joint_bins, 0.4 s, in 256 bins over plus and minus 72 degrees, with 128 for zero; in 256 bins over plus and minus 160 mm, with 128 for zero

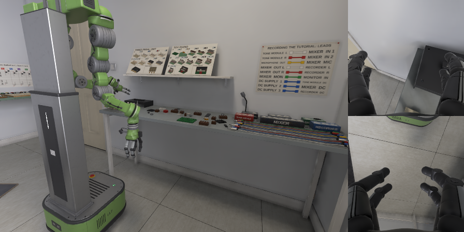R joints 101 -24 15 90 150 98 37, 36 -435 660, 0 0 -100, 98 22 0, 60, tips 18 -38 147, 18 38 147, -18 38 147, -18 -38 147. L joints -4 -17 55 58 136 49 -68, 679 243 920, 82 29 -49, 33 -94 0, 126, tips 18 80 143, 18 -80 143, -18 -80 144, -18 80 143. Torso joints 729. Base. Camera -655 -1023 1107, 88 42 -24, 44 -90 2

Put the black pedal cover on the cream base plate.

128 128 128 128 128 128 128 121 128 128 128 128 128 128 128 128 128 128 128 128 117 146 116 115 132 111 132 255 128 128 128 128 128 128 128 128 128 128 128 128 128 128 128 128
